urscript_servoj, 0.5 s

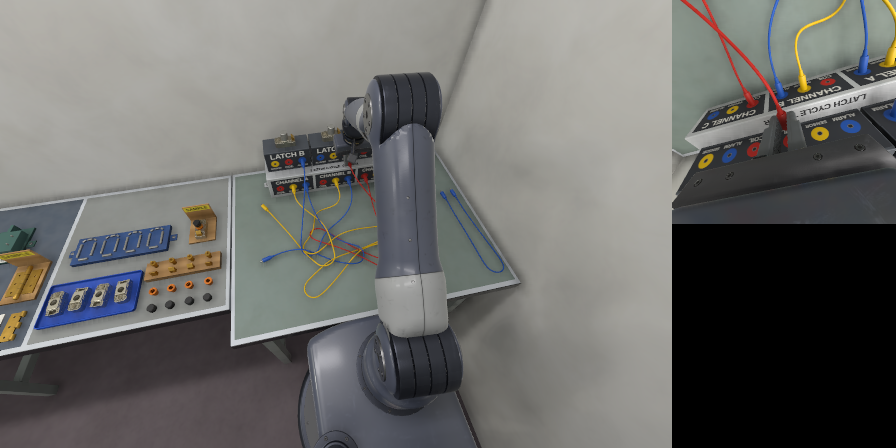R joints 5 54 63 2 49 -6, 679 -47 137, 25 0 -97, -1 100 0, 11. Torso joints 538. Base. Camera 13 139 753, 56 -12 -82, -20 -98 0
servoj([0.0856, 0.9424, 1.0942, 0.0338, 0.8500, -0.1115])
rq_move(229)
set_torso([0.538])
set_base([0.000, 0.000, 0.0000])

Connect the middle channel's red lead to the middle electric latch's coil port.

servoj([0.0830, 0.9802, 1.0198, 0.0273, 0.8785, -0.0962])
rq_move(254)
set_base([0.000, 0.000, -0.0001])
